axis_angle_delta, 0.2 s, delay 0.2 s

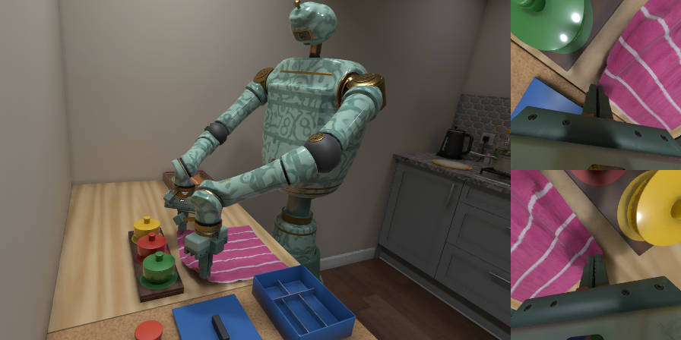R 474 -55 42, 1 -1 -100, 76 -65 1, 1. L 516 202 43, 0 0 -100, -94 -34 1, 2. Base. Camera 846 815 537, -57 -77 -28, -81 57 10

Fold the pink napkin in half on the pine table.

right position: -0.9 -0.1 4.7; rotation: 0.20 -0.03 0.98 7.1; gripper: 0.0
left position: -1.4 -0.1 4.6; rotation: -0.36 0.04 -0.93 5.0; gripper: 0.5
